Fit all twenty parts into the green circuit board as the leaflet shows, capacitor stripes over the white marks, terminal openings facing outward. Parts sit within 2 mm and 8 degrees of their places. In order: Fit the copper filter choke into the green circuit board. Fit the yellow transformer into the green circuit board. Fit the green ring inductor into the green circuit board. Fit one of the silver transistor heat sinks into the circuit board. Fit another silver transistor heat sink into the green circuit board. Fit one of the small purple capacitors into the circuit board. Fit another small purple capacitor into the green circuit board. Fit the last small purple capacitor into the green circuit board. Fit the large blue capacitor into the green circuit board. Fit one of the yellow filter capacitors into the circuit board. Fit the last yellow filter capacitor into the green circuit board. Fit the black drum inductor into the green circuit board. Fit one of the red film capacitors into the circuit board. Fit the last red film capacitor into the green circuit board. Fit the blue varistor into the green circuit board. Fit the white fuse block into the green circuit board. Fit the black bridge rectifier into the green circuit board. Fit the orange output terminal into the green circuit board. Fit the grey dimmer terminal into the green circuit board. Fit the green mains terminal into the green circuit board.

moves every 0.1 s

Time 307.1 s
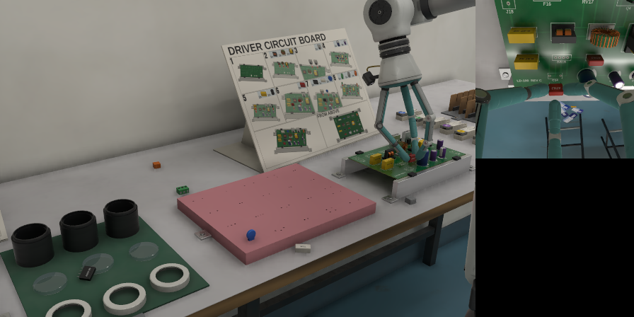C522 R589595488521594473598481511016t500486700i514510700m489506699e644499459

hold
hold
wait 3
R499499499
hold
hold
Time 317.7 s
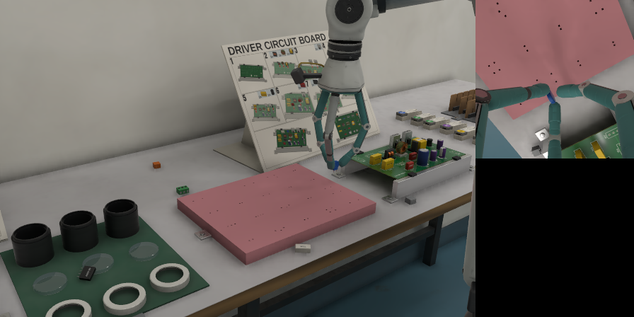C522 R548593479498600502543499590014t500486700i509505698m486508700e634502467

R551490555t500502499e537494473
R551490555502500501500t500503499i499500500m504496498e532495474
R551490555t500504499m505495498e524495479
R549491553e519496483
R545492549e513498488
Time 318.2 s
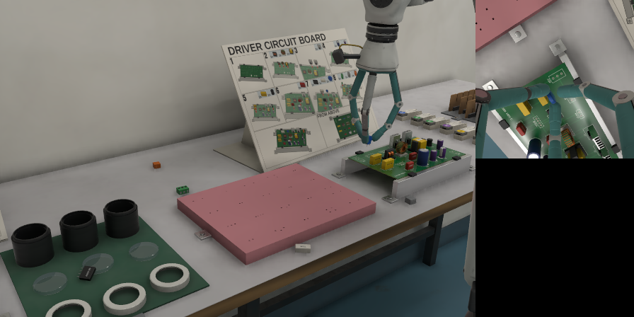C522 R568590501497600504543498590013t500486700i508505698m487508699e647500456

R539501540
R531510531501500500500
R519518520
R510521510
R503515503
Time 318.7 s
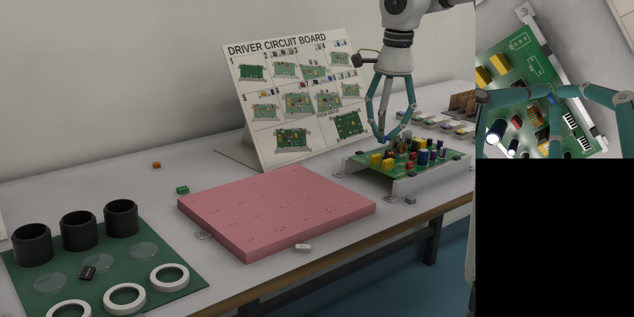C522 R580594514497600504543498590013t500486700i508505698m487508699e648500455

hold
hold
R500499498
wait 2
R500501498500501501500t500505498i499499499m505493498
R500503498499501502500i498499499
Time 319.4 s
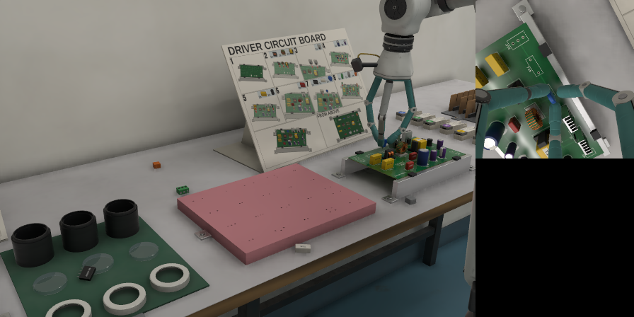C522 R580597515497600505543497590013t500486700i508505698m487508699e648500455

R500502498499501502500
Ri499499500m506493498
Rt500504499i501500500m505494498
hold
hold
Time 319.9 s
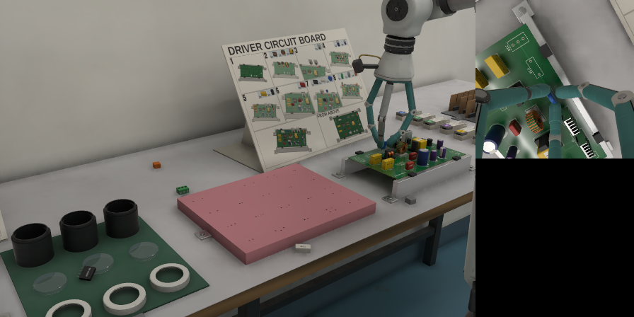C522 R580598514495600504544499590012t500487699i507504697m487508700e648500455

R500501498501501499500
R500502497501501497500
hold
hold
R500499499501501500500
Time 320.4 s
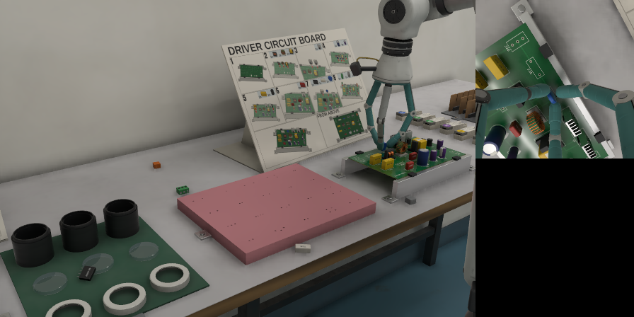C522 R580599514498600504545497589012t500487699i508504697m487508700e648500456

hold
hold
R500499498500500500500
hold
hold
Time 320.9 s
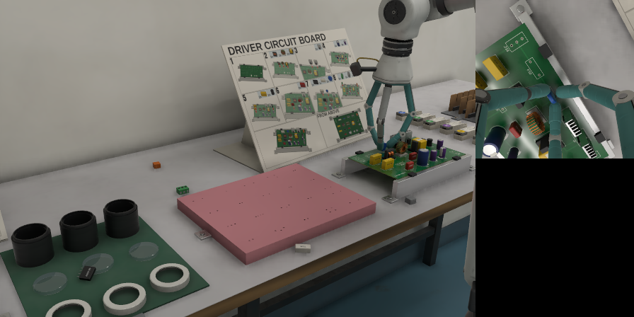C522 R580599514498600505545497589012t500487699i508504697m487508700e648499455

R500499498
hold
hold
R500500498
Rt500503499m504495498
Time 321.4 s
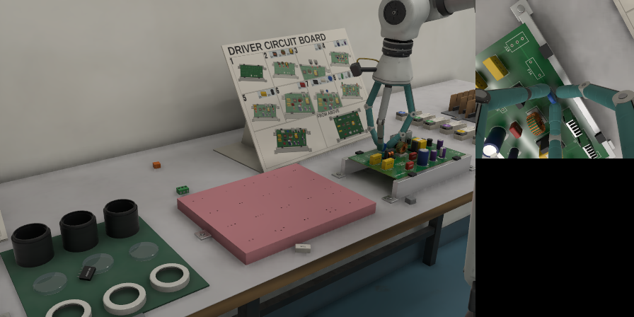C522 R580599514498600505545497589012t500487699i508504697m487508700e648499455

R499500499t500501500m501498500
R499499500t500499500m499500500
R499499500t500499500i501501500m499501500
Rt500498500i502501500m498501500
Rt500497500i503502500m498501500
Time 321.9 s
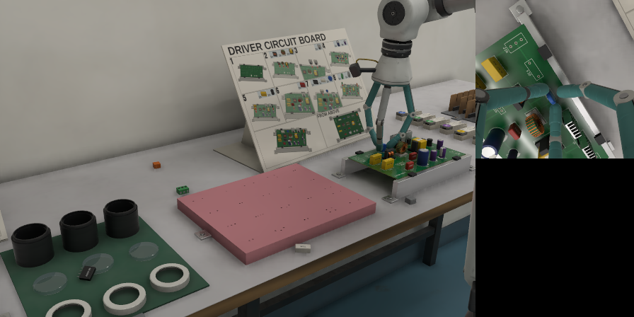C522 R580599514498600505545497589016t500485699i509505697m485510700e647500456

Rt500495500i506503501m496502500
Ri507504501m497501500
Ri506503502
Rt500499500i504502501
Ri502501501
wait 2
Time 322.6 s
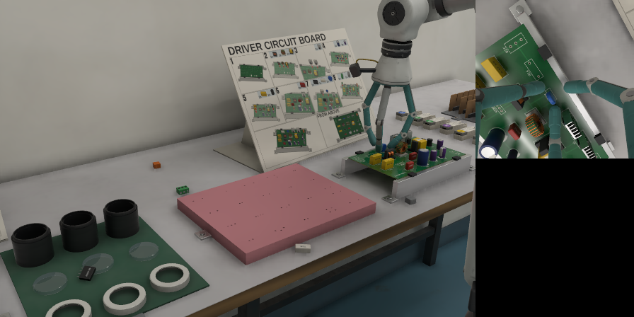C522 R580599514498600505545497589028t500480699i517510699m482510700e647500456

Rm500499500
hold
R500498499
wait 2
R500490499
R500481498
R499472496e503501497
R497469493501501500500t500497500i503502500m498501500e505500495
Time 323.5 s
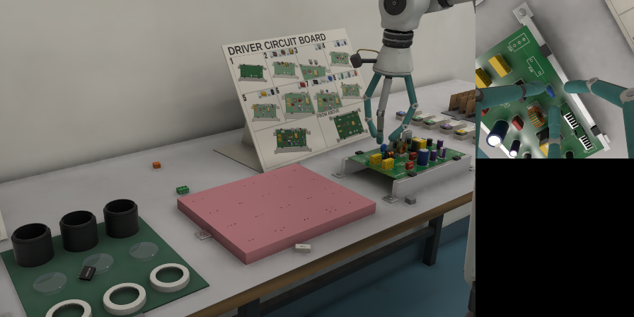C522 R580594514498600505545497589028t500480699i517510699m482510700e648499455

R491476484502503500500t500495500i505503500m496503500e505500495
R484486473504505500500e505499495
R476497458506508499500e504499496
R468503447508511500500e501499499
R463506439509513500500e497499504
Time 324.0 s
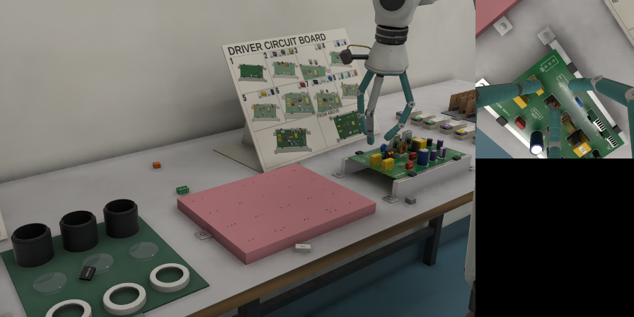C522 R572589502499599512553490584038t500475700i522513700m478513700e651499453

R461507436510513501500e491502510
R461507435510513501500e483504518
R461507435510514502500e472507526
R461507435510514503500e461511533
R461507435510514503500
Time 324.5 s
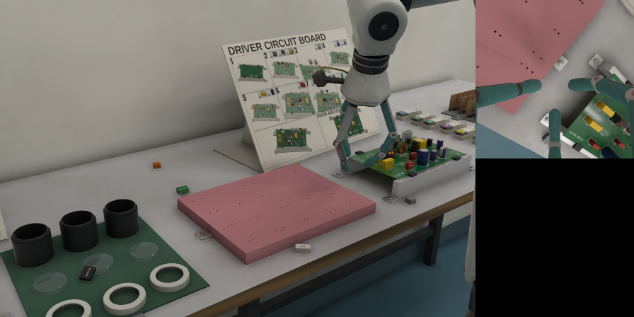C522 R556593476501596528569479570038t500475700i522513700m478513700e641501462

R462507435510513503500
R462507436510513503500
R463507438510513504500
R464507439510513504500e382531529
R465506440510512505500e375535513
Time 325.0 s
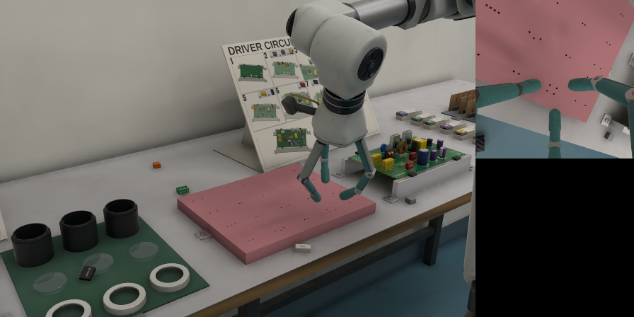C522 R540596450503591542582474552038t500475700i522513700m478513700e599512480

R465506441510511505500e372535497
R469508447509510504500e386527487
R475510457507508504500e407514480
R484513471505505503500e437502483
R492517484e464497488
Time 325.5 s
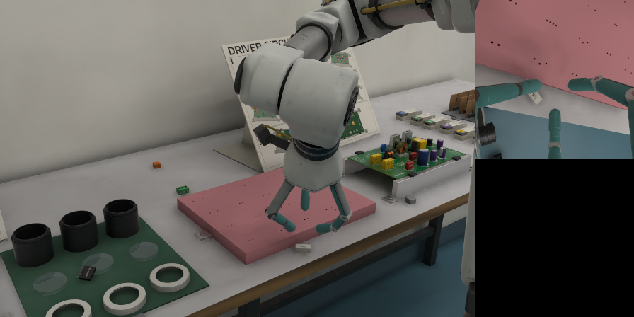C522 R527601429504585553589473536038t500475700i522513700m478513700e550523475

R498514493e485495495
R500508497500501500500
hold
hold
hold
R500505499e503498502
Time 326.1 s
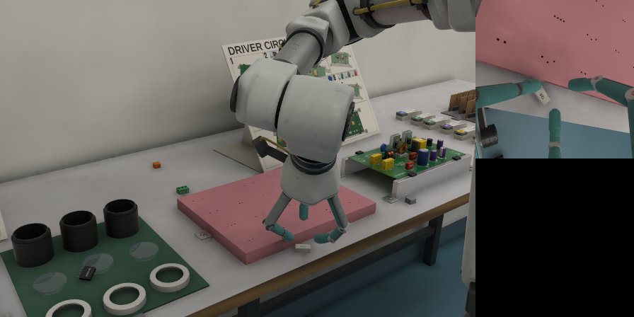C522 R526604429504585553590473535038t500475700i522513700m478513700e545522473

R500510498e499499500
R500513498e498498501
R500511498t500503500i498499500m503498500e497496501
R500507498t500505500i496498500m505497500e499496501
Rt500505500i496498500m505497500e501497502
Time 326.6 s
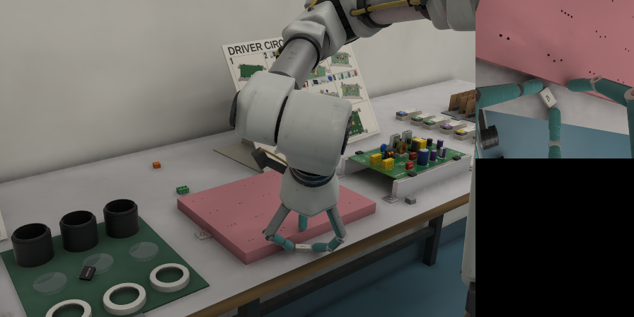C522 R526608428504585553590473535036t500476699i521512699m479512700e543522472

Rt500505500i496498500m504497500
Rt500502499i497498499m503498498
hold
Rm502498499
hold
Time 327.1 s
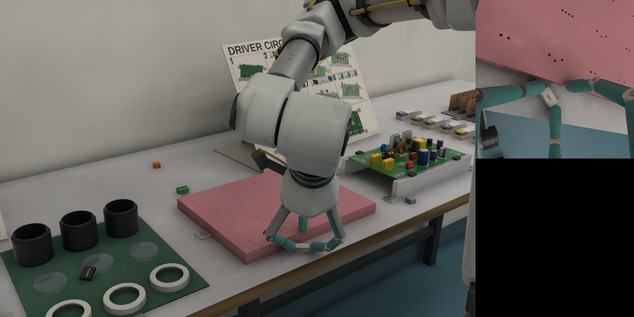C522 R526609428504585553590473535029t500480699i520511699m483510699e543522472

Rm501498500
hold
hold
R500493499e500488503
R500485499500501500500e496477503
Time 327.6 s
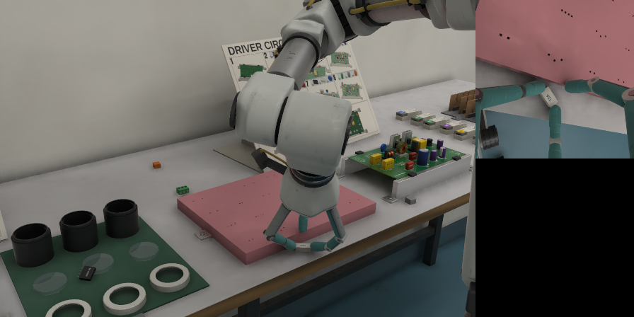C522 R526608428504585553590473535028t500480699i518510699m483510699e543521472

R498477499499502501500e495466503
R495474500498504501500e498461503
R485478502496509503500e504459506
R473485505493516506500e514464509
R457491509489526508500e524478511
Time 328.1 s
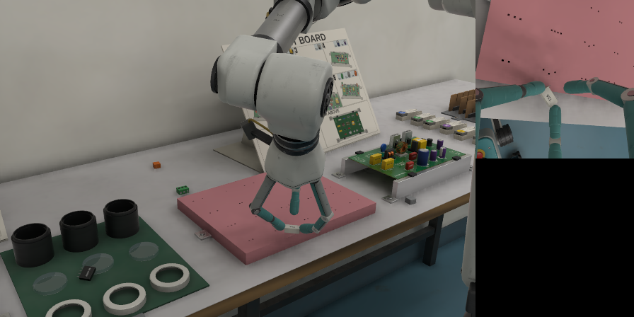C522 R520600429507588547595480524027t500480699i517510699m483510699e541506473

R443493513485534510500e529490511
R434493515484540510500e523500509
R432493515484542509500e513504505
R439494512486538506500e502505501
R450495509489531504500e497506499
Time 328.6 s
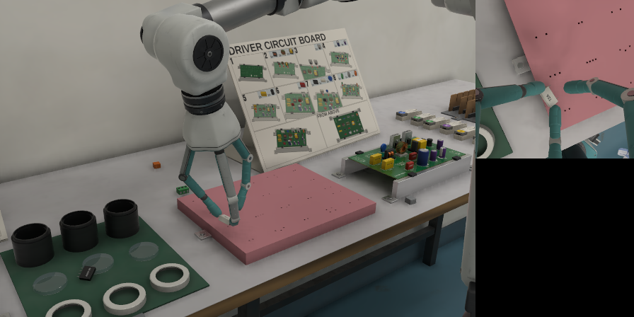C522 R494598434516597519595490471027t500480699i517510699m483510699e547504476

R467501505493521502500
R481506502496513501500
R492506500
R497503499
hold
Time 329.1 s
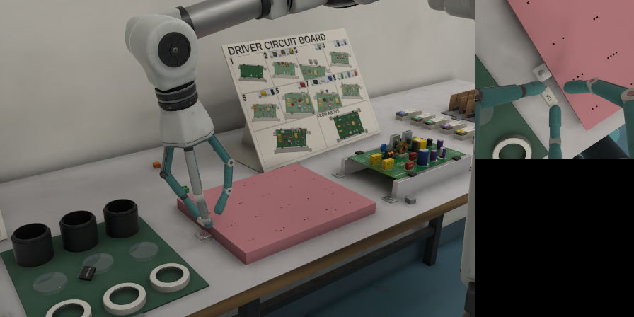C522 R487600434517598511590489457027t500480699i517510699m483510699e545507475

hold
R502504500
R503509501
R504513501
R504512502
R507506503500500501500
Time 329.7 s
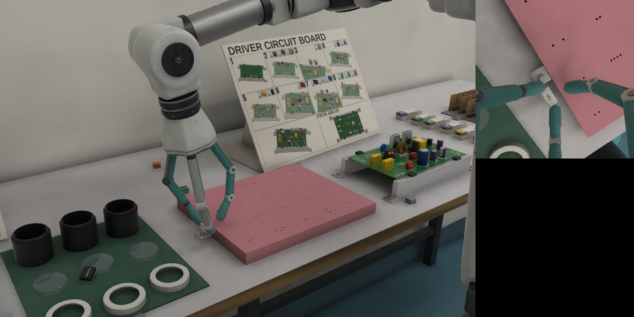C522 R488604435517598511590489457027t500480699i517510699m483510699e546508475

R510499505499500502500
R513496507498500504500
R514496508498500504500
R510497505m502499499
R505497501m501500500
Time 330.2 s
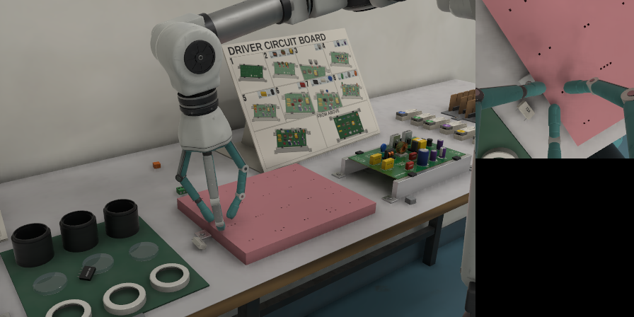C522 R492604438513599509590492457025t500481699i517510699m484509699e554508478

R498493497t500498501i501501501m499501501
R496489496t500500501i499500500m501500500
R499487499499498500500
R506489505499495500500i499499500m501500500
R520492517498489500500t500502499i498499500m502499500
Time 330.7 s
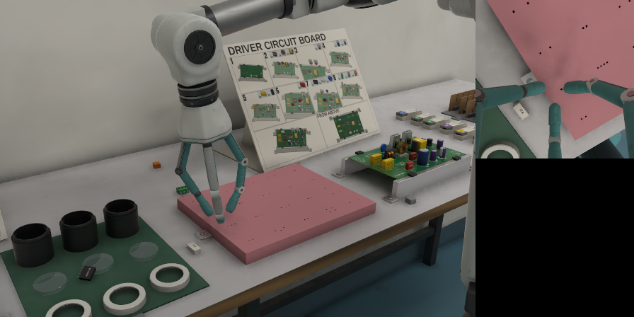C522 R492601438513599509591492458024t500481700i517510699m485509699e556507479

R533494529498482499500
R542495537497478499500t500501500i499500500m500499500
R532497527498483499500t500501500i499500500m501499500
R517498514
R504499502t500500501i500500501m498501501
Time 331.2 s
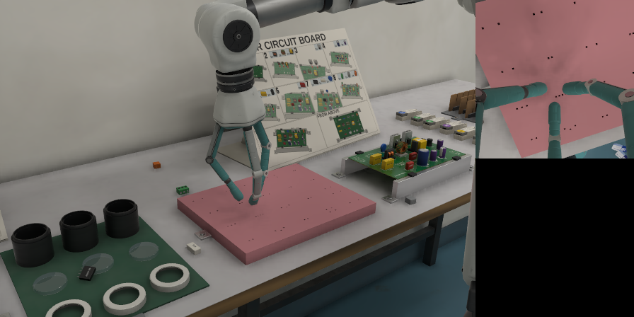C522 R504599450511599508598491481021t500483699i515509699m487507699e574506482

Rt500500501
R500498498500500500500
hold
hold
R500493499t500499500i501500500m499501500
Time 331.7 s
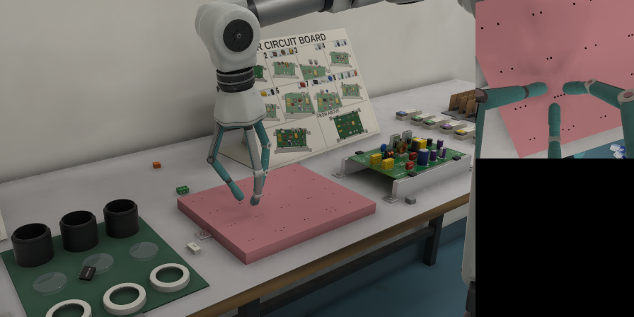C522 R505599450511599508598490483022t500483700i515509700m485508700e574506482

R500487499t500493500i506503500m495503500
R501482499m494504500
R501482499
R500487498
R500493498
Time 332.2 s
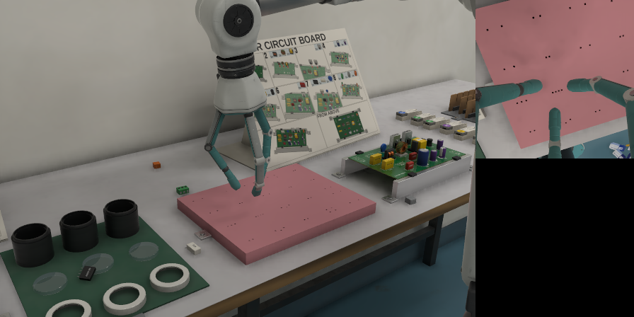C522 R505593450511599508598491482036t500476700i521512700m479512700e575504482

hold
hold
R500494498
R498492496t500498500i501501500m499500500
R493495492501502499500
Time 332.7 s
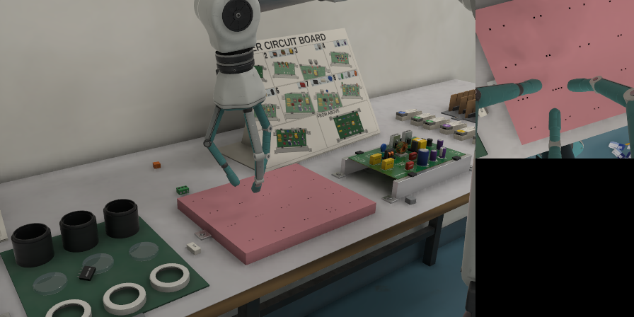C522 R504591450511599508598490482037t500475700i521513700m478513700e575504482

R487503486502504499500
R479511479503506498500
R473517474504507497500
R470520470505508497500
R469521469505509497500e445510485
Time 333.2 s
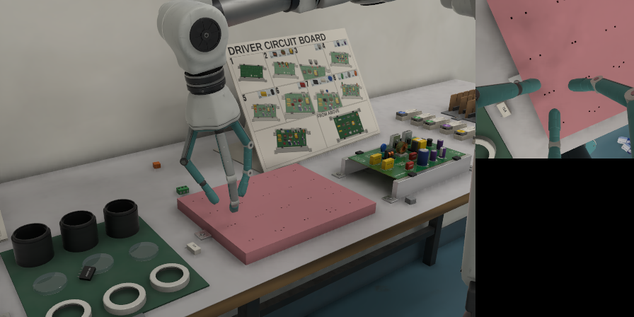C522 R496596442515598511596488474039t500474700i522513700m478513700e558506479

R469520468505509498500e446509482
R470519469505508498500
R476516474504507499500
R483512481503505499500
R491506489
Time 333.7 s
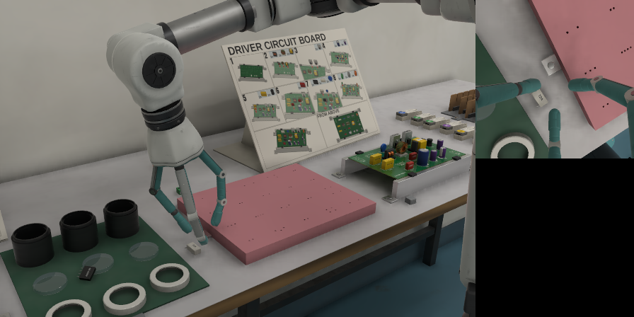C522 R484605430521597516591487462039t500474700i522513700m478513700e537510471

hold
hold
hold
R500505499
R500510499
R500513499
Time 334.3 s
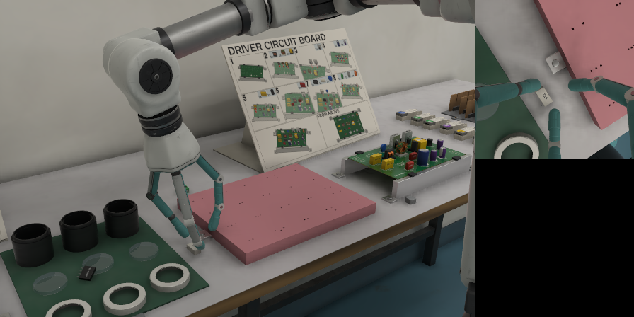C522 R483606429521597516591487461039t500474700i522513700m478513700e536511470

R501512499t500504500i497498500m503498500
R501507498t500506500i495497500m505497500
Rt500506500m505497500
Rt500502499i498498499m502499499
Rt500503499i497498499m503498499
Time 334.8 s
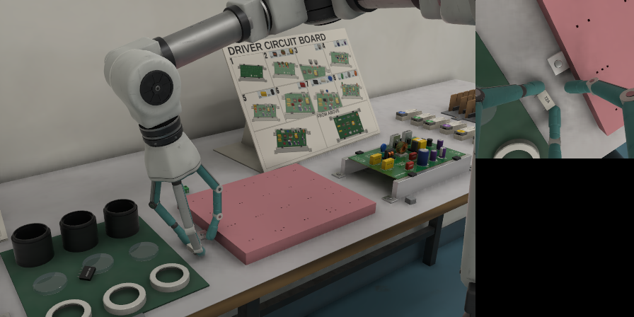C522 R483610429520597516591487461028t500479700i517510700m482510700e535513470

R500500499t500503499i497498499m504498499
hold
hold
hold
Rm502496499
R501498499
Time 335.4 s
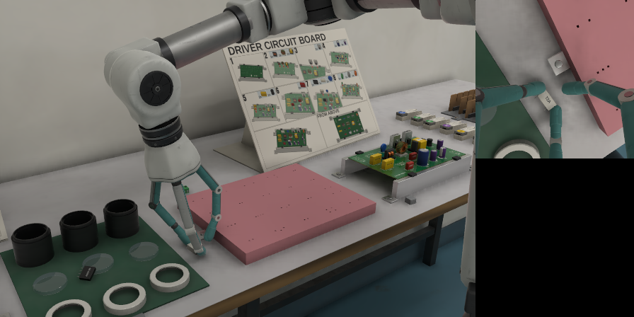C522 R483610429520597516591487461025t500480699i515508699m484511699e535513470

R501493499
R501486499
R501478500
R503474503500499500500
R508478511500497500500
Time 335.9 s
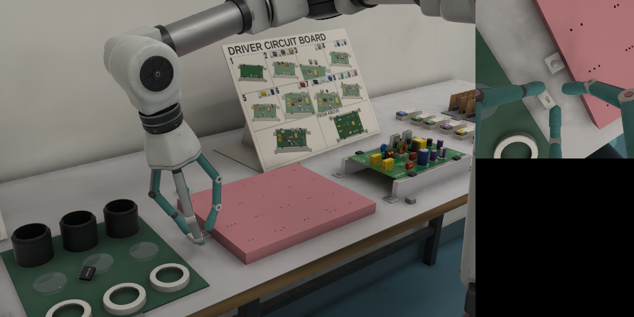C522 R484604430520597516591487462025t500480699i515508699m483511699e537510471

R515486522500494500500
R525493537500490500500
R533496549499487500500
R538497557499485500500e565491521
R540496560500484501500e570490518
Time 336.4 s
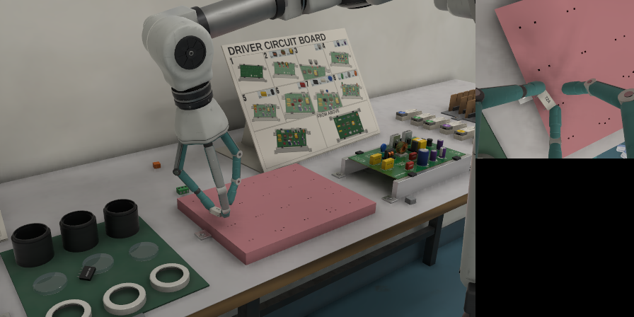C522 R494600447517597518596487476025t500480699i515508699m483511699e555507478

R540496561500483501500e570491513
R540497560500483500500
R540497560500483500500
R540497560501483500500
R540496561501483500500
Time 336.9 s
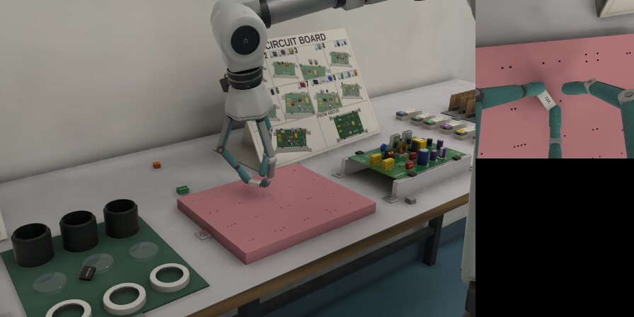C522 R511600474511597521599488501025t500480699i515508699m483511699e585504482

R540496561502483499500
R539496560502483499500
R539496558502484499500
R534497551501486500500
R528498542501488500500
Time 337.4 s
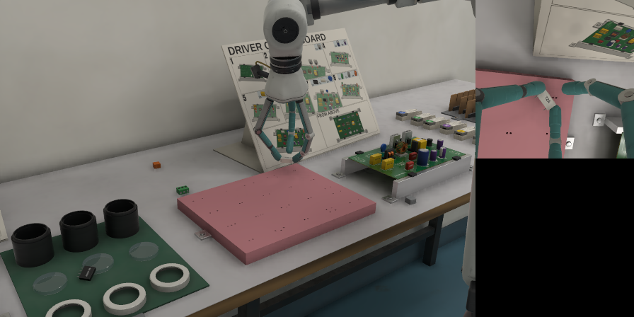C522 R527599500506597524596487524025t500480699i515508699m483511699e608505478

R519503528501492500500
R511506516501495500500
R505506506
hold
hold
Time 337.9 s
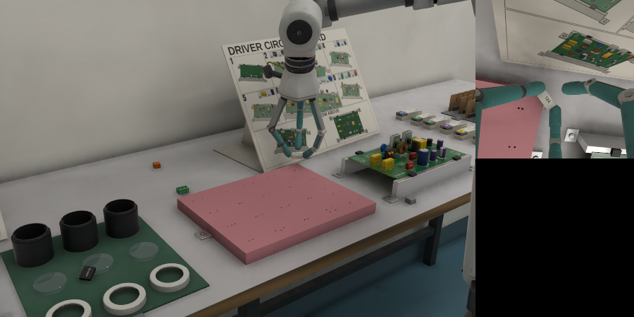C522 R532601509505597525594487532025t500480699i515508699m483511699e613506477

hold
R500505498499500500500
R500510499
R500513499499500500500
R500510499
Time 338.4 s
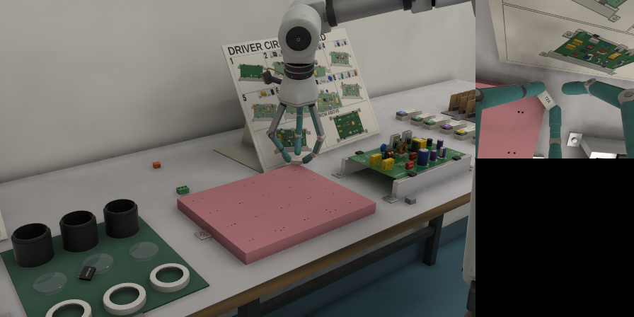C522 R532604509505597524594488532025t500480699i515508699m483511699e612506477

hold
hold
R501495499
R501489499
R502485498500503499500
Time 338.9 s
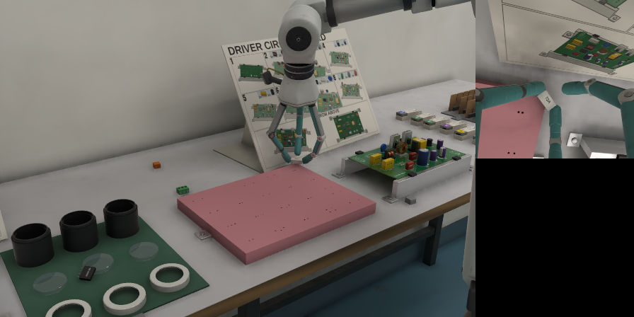C522 R532603509505597524594488532025t500480699i515508699m484511699e613506477

R504485496501506498500
R508490491504515495500
R513495486507524492500e483497506
R517499481511532489500e473498508
R520500478515537488500e466499509
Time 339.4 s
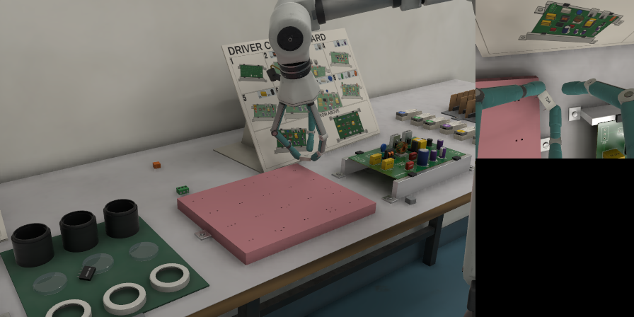C522 R538601504522593528597477501025t500480699i515508699m483511699e608505478

R521501477518538488500e463500509
R520501478519536488500
R516501482517528491500
R511501487513519494500
R506505491508510496500
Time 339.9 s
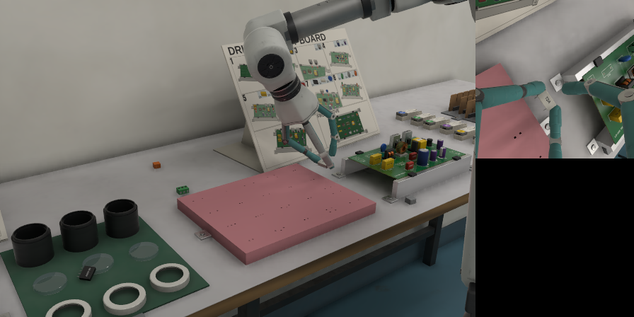C522 R546601498547582534585470456025t500480699i514508699m483511699e594506481

R502509494503505498500
R498512495
R497512496
R498507497497500504500
R499500498494500509500
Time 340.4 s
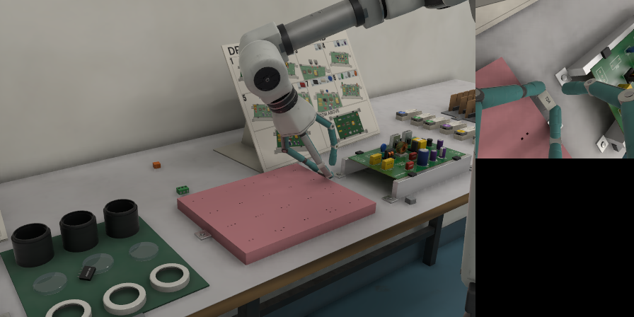C522 R546606496548581533583470452025t500480699i514508699m483511699e590507482

R501496499491500514500
R503494500489500518500
R503493501487500520500
R503494501487500520500
R503495501487500520500
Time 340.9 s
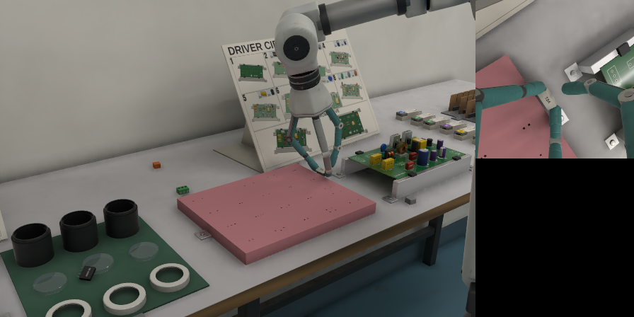C522 R545605495527594518588483455025t500480699i514508699m483511699e610506478

R503496501486500520500
R503497501486500520500
R503498501486500521500
R502499500487500521500
R502499501487500520500
